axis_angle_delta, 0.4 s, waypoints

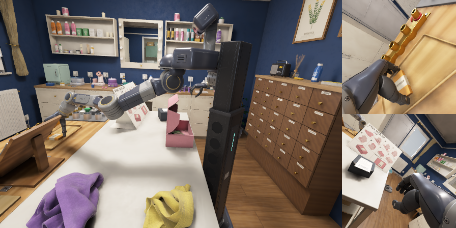R 390 -392 973, 32 27 -91, 69 58 42, 28, tips 15 26 124, 21 69 125, 4 68 125, -12 69 121, -28 71 109. L 577 625 827, -15 19 -97, -77 -63 0, 85, tips 15 4 125, 21 -95 127, 4 -97 125, -12 -97 122, -27 -94 107. Base. Camera -460 750 1251, 67 -68 -32, -70 -71 5

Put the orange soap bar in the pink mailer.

right position: 0.0 0.0 0.0; gripper: 2.8; thumb: 0.0 0.0 0.0; index: 0.0 0.1 0.0; ring: 0.0 0.0 0.0
left position: 0.0 0.0 -0.6; rotation: 0.76 -0.60 0.25 0.1; gripper: 8.4; thumb: 0.0 0.0 -0.1; index: 0.0 -0.4 -0.1; middle: 0.0 -0.1 0.0; ring: 0.0 0.0 0.0; little: -0.1 -0.3 -0.2
base: 0.0 0.0 0.0
